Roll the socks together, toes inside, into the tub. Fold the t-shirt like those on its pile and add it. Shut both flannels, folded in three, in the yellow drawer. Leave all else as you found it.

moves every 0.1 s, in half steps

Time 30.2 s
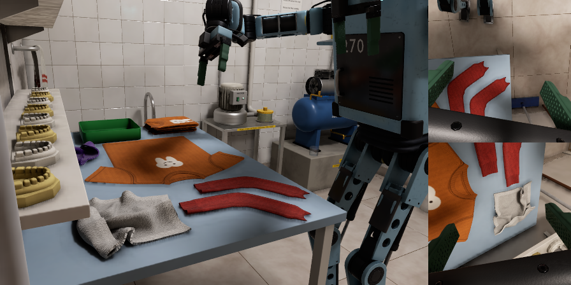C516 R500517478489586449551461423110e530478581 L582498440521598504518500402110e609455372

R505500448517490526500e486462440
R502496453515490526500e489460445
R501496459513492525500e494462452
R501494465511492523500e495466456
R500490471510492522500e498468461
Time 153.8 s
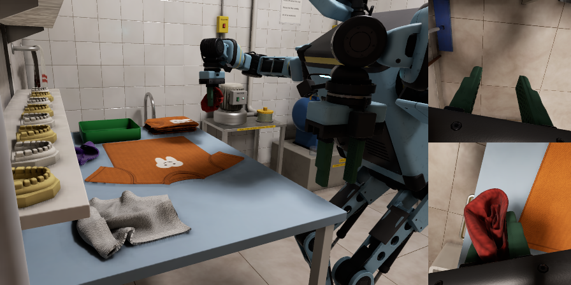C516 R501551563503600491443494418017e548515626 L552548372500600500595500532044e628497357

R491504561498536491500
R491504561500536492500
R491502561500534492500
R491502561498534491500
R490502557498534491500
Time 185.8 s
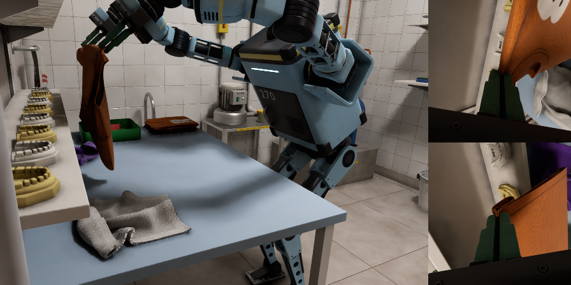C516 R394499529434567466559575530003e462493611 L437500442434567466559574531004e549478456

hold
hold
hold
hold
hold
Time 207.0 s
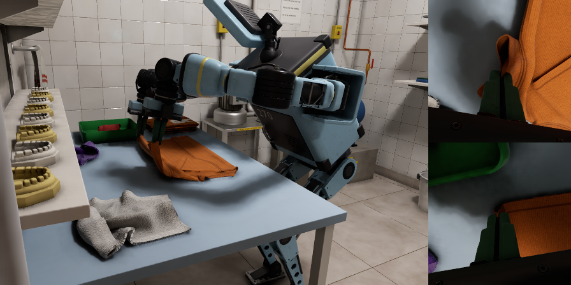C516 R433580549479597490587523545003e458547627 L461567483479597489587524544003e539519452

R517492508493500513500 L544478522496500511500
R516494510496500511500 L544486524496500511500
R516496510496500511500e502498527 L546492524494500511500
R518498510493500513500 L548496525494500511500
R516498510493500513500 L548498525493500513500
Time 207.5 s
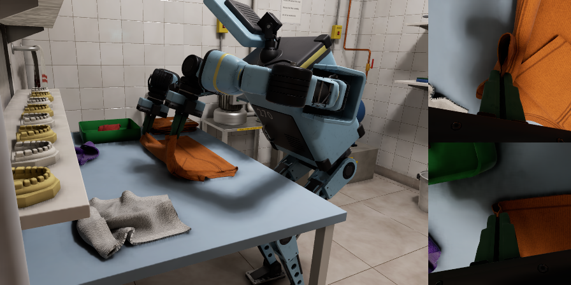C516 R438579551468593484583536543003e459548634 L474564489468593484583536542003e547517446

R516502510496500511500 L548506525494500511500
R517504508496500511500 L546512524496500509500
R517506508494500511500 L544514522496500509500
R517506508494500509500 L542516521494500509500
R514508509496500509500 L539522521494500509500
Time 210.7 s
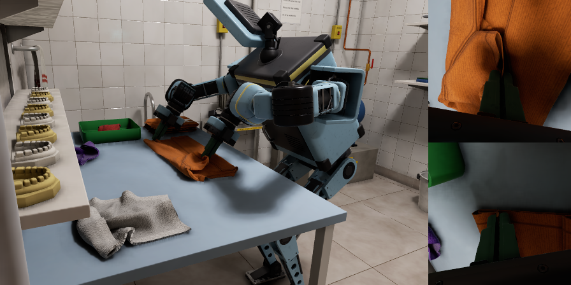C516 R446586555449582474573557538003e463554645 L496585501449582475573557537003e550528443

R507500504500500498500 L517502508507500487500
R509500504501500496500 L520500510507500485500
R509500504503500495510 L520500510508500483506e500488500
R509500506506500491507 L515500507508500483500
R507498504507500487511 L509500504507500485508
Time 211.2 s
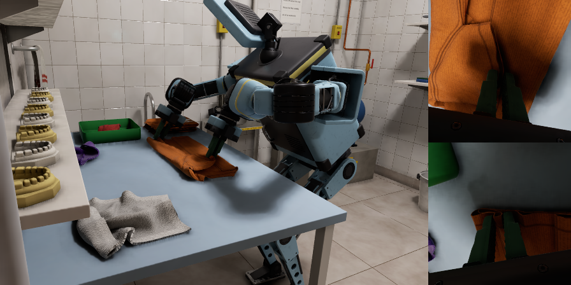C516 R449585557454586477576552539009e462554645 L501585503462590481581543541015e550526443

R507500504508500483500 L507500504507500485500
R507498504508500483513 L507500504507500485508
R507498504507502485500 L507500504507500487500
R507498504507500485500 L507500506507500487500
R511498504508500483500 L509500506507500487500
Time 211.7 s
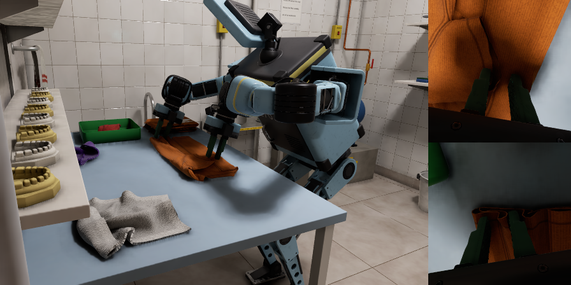C516 R451585557467593483582537542024e461553642 L503585504474596487585529543024e551526442

R513500507510500482504e494486489 L513500507507500487504
R515502507510500480500e496490489 L513502507507500487500
R515502507510500480500e496494489 L513502507507500487500
R515502507509500479500e496488491 L513502507507500487500
R513498507508500481505e493476494 L513498505506500489505
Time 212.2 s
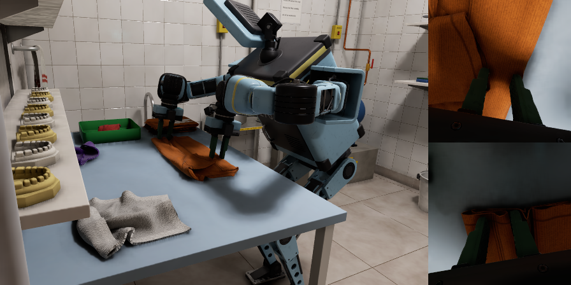C516 R455585559485598492588517545033e460550640 L506585506486599493588516545033e551527442

R510478502507500485500e490460492 L508480500506500491500
R507460495506500489503e488452489 L502462492504500491503
R504448493504500493500e489446485 L499452487504500491500
R504452493504500493500e491450484 L498454489504500493500
R503470497e496468491 L499472494503500495500
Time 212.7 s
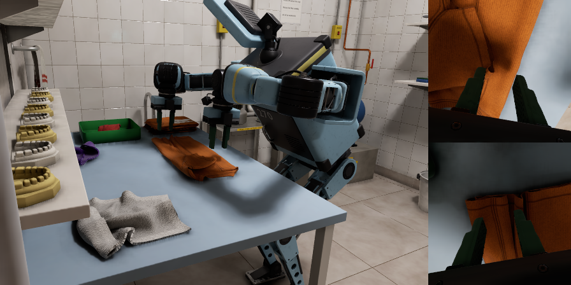C516 R456575558493600497589507546036e457538636 L507575504493600497589508545036e553522441

R500488500 L498490498
hold
hold
R519492479497510497500 L494492482498514500500
R539480459491520494503 L487482465498528498503
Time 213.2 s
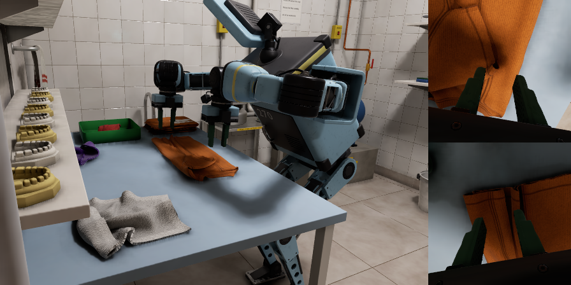C516 R459573556495600495591507541037e457536635 L506573502494600497592507538036e553522441

R549474451489522496500 L485478456501534496500
R547476451491522496500 L483478455501536496500
R547476451491522494500 L483478457500536498500
R547476453489524494504 L484478458498534498500
R547474453489524496500 L484478458498534498500e516488493
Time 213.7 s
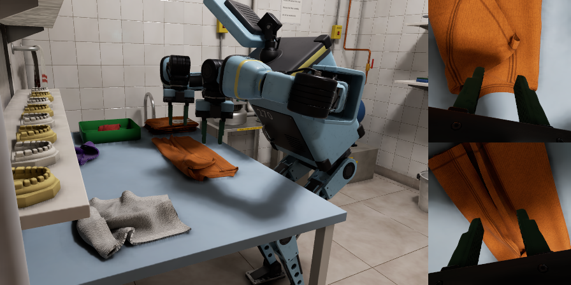C516 R472567543498599486598505520043e456536624 L501567490496600499600504507039e559521438

R545474452489522496500 L483478457501534496504
R545474450489522494500 L483480455501534496500
R545476452489522494503 L484480458498536498503
R547476453489522496500e505484456 L484478458498536498500
R547478451489522496500 L484480460499534496500
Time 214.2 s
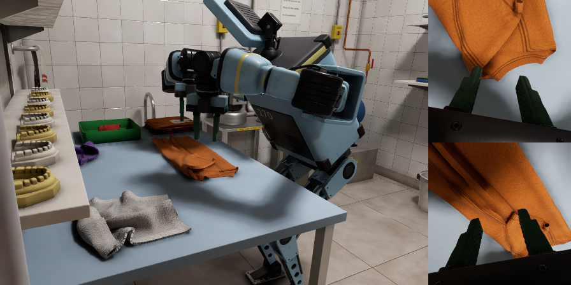C516 R484559530498597476600501499046e457533612 L497562478499600500597501475045e561519437

R549494443488520497500 L484494468501534496500
R548514437490518500500 L486508479502536498500
R551524433489516502500 L489516483502536498500
R551522433489516504500 L489516483502534498500
R551522433487514503500 L489516483503534497500
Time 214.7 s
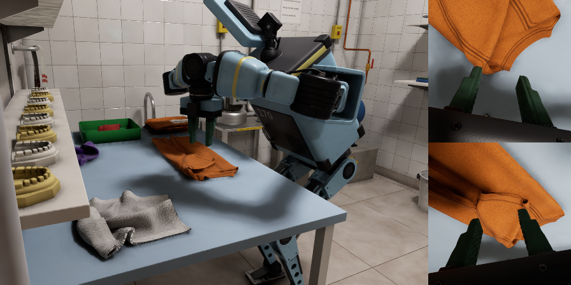C516 R498563512493594467598501482046e461534595 L493564472502600502584499445045e560521437

R551522433487514503500 L489514485503534497500
R551522433489516504500 L487514485502534498500
R551520433489516504500e534502438 L487516483502536498500
R551520435487516503500e538502439 L489516483503536497500
R551522435487516503500e542506439 L489516483503534497500e493500505
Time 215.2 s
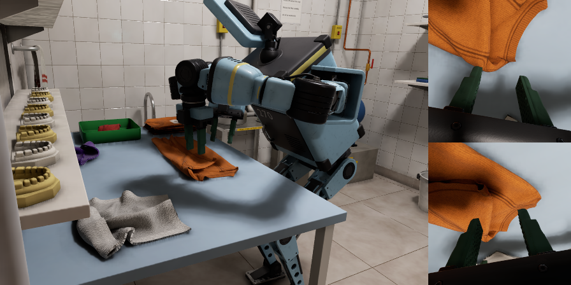C516 R512569494485590458595501468046e470535578 L490568468506600503561499421045e558524438

R551522433489514504500 L489514483502534498500
R548518439489514504500 L491512486502532498500
R531512462 L494510491500520498500
R511504488
hold
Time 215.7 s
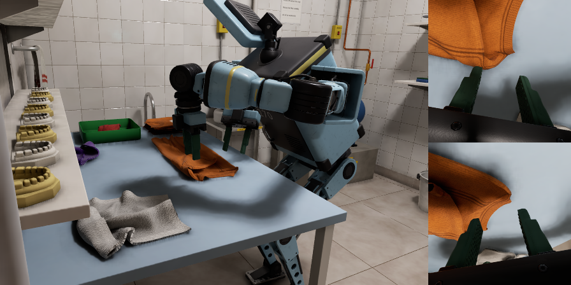C516 R520572484480587454592500461046e480537566 L488571465508600503545499411045e557525439

L500500502500500500500
R500502498 L500502502502500500504
R500514492500502502500 L498518508503500503500
R499528485501504506500 L495536515507500504504
R500534482503506507500 L494546519509498504500
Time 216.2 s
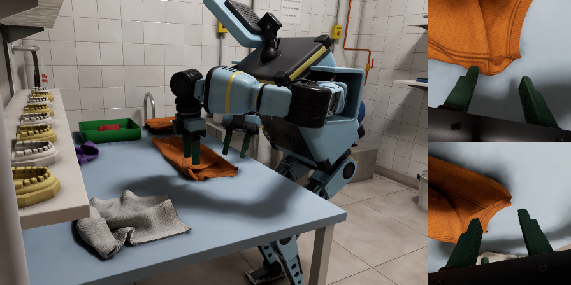C516 R520576482477586455591503459046e481538565 L488576468506600507545504411052e557527438

R502534482503504507500 L492546519509498504500
R501530488501502504500e515520489 L496536511505500503500
R501524496 L499526506
R500520502 L500522502
R500520502 L500522500
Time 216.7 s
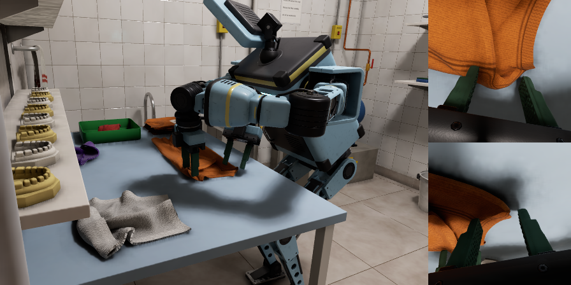C516 R520583480475586456591505458046e484542563 L487584470504599510546507411052e557532438

R500522500 L500524500
R500520500 L500520500
R500512500 L500512500
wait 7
L500502500
hold
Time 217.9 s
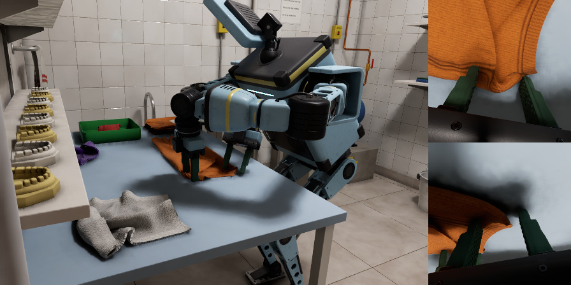C516 R520586480475586456591505458046e484544563 L487588470504599510546507411052e557534438

hold
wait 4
R498502500500502500494 L500502502500500500491
R496502501500502500488 L497502503500500500490
R493502503 L497502505500500500492
R493504503500500498492 L497502505500500500490
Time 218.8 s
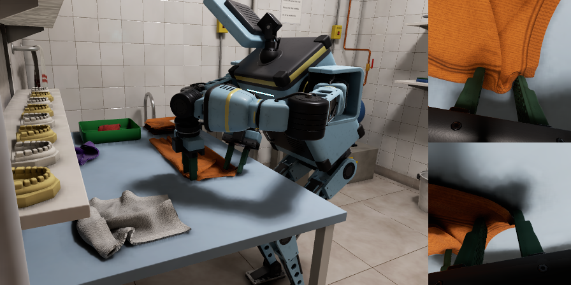C516 R520586480474586456590506457034e484544564 L487588471504599511546508411037e557534439

R494504501 L497502505
R496504501500498500496 L497502505500500500492
R493504503 L497502505
R493504503500500500493 L497502505500500500493
R493504503 L497502505
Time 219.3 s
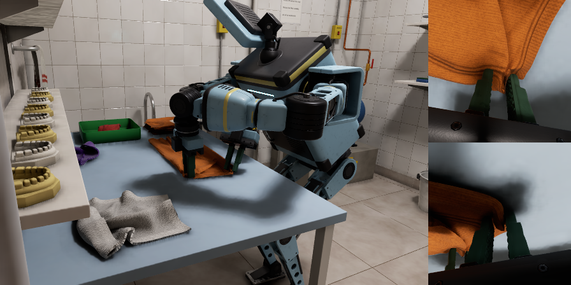C516 R518586481474586456590506458016e482544565 L486588473504599511545508411018e556534439

R496506501500500498495 L497504505500500500493
R494506501 L495504505
R493506503502500500496 L495504505500500500495
R493506503 L497504505
R494506501 L496504507
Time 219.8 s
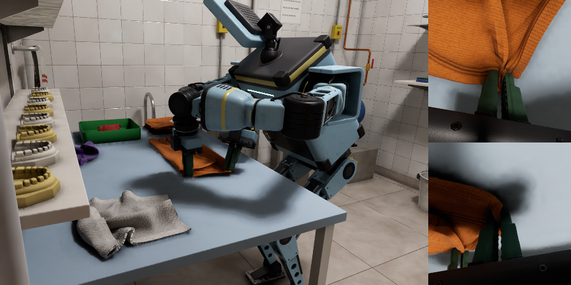C516 R517586481474586456590506458006e482544565 L485588474504599511545508411007e555534440

R493506503 L496504507
R491506502 L497506505
L497506503
hold
hold
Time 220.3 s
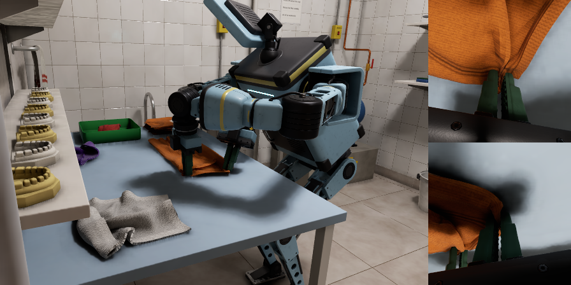C516 R516586482474586456590506458006e481544566 L485588475504599511545508411007e554534440

hold
R498492502 L498490502
R495478505 L497476503
R495466505500500498495 L497466505
R499464506 L497464505
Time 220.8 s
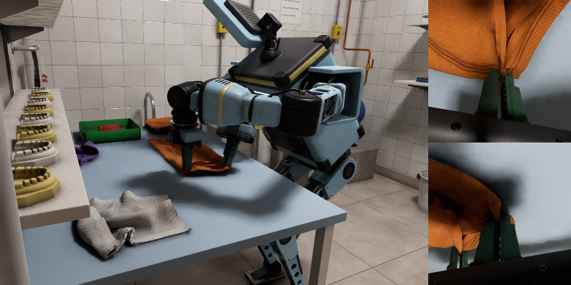C516 R515581483475586457590505458004e480543566 L484582476504599511545508411006e553533441

R499464504e496476501 L497462503e495476503
R499468504 L499468504
R498478502 L500480502
hold
hold
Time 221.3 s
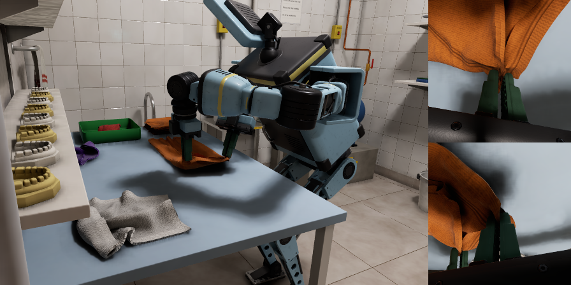C516 R515575483475587457590505458004e480539567 L484577477504599511545508411006e553529441

hold
hold
R496482518499506496500 L494480511495500497500
R491462533498510489500 L489460522489500494500
R490454539499512487500 L485452530487500493500
R490456539499512487500 L485456530487500493500
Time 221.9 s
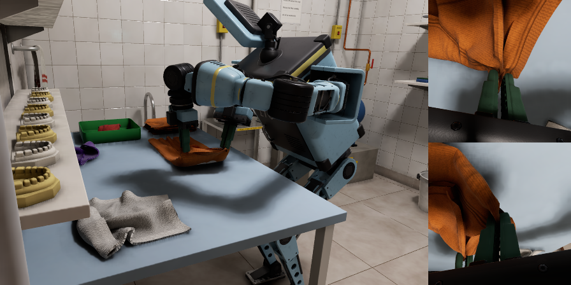C516 R513569489477588457588499452004e476538570 L482570481507600505546501411006e547524445

R486462538498514489500 L484462529487502493500
R481468541496518491500 L482470535487502493500e463458539
R479472542495520493500e488496516 L481474539487502493500e464450543
R481474539495518495500e478480528 L480474535489500496500e468452544
R489486524e483476521 L490486520493500496500e480474528
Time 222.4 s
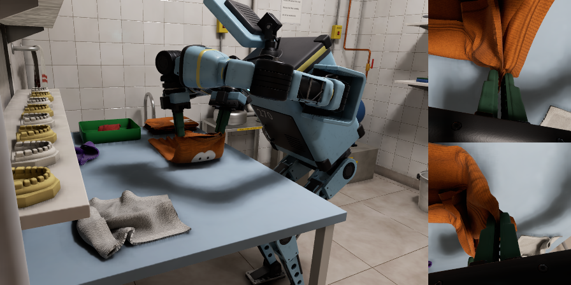C516 R509561500478588457579491439004e470536578 L477562490513599493544488411006e537514456

R496492507500504498500 L496492507
hold
R500500498
hold
hold
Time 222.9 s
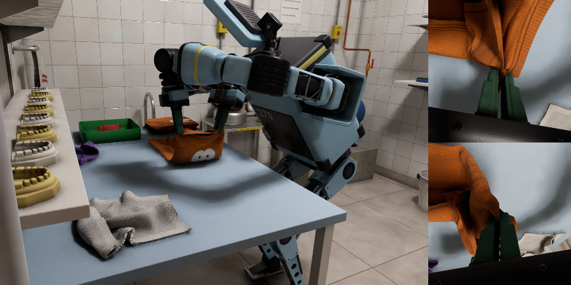C516 R508560501477588458578490438004e470534578 L477561491514599492544486411006e536512457

hold
hold
B500497500
B500491500
B500484500
B500479500
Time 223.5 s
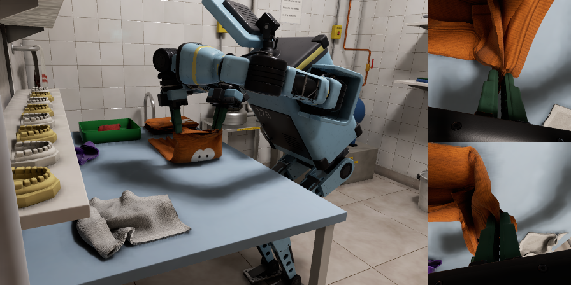C516 R506560505477588458578491438004e468534582 L475561495514599492544487411006e535512460

B500474499
B500470499
B500467500
B500465500
B500465500
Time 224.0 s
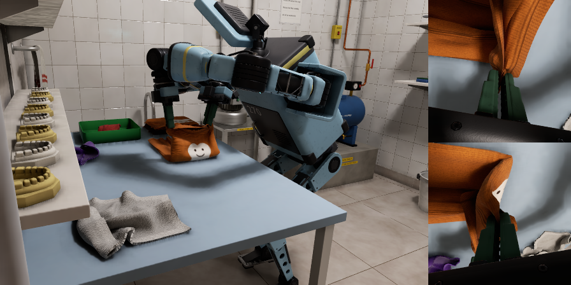C516 R498560520477588458578490438004e461534596 L467561510514599492544486411006e527512475

B500465499
B500466499
B500469500
B499473500
B499477500
